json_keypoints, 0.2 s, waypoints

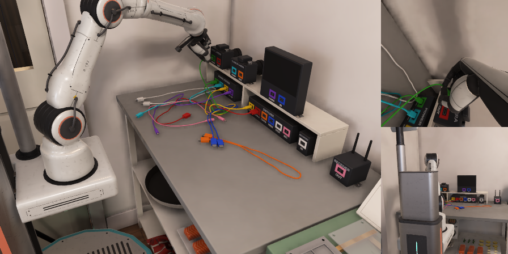R 746 365 997, 58 0 -82, 0 100 0, 0, tips 25 56 155, 27 76 157, 9 62 103, -14 57 92, -30 56 83. Base. Camera 55 -946 1504, 36 78 -51, 91 -42 -1
{"arm": {"points": [676.6, 365.0, 1094.5, 745.9, 355.2, 996.5, 745.9, 375.2, 996.6], "thumb": [25.3, 55.6, 154.9], "index": [27.0, 76.1, 156.8], "middle": [8.9, 61.7, 102.9], "ring": [-13.8, 57.1, 91.9], "little": [-30.2, 55.7, 83.0]}, "base": [0.0, 0.0, 0.000]}

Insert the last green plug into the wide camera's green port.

{"arm": {"points": [681.3, 365.1, 1095.2, 750.7, 355.2, 997.3, 750.8, 375.2, 997.4], "thumb": [29.7, 85.0, 135.6], "index": [33.3, 47.6, 136.6], "middle": [8.9, 61.7, 97.9], "ring": [-13.8, 57.1, 87.9], "little": [-29.2, 56.7, 79.0]}, "base": [0.1, 0.0, 0.000]}
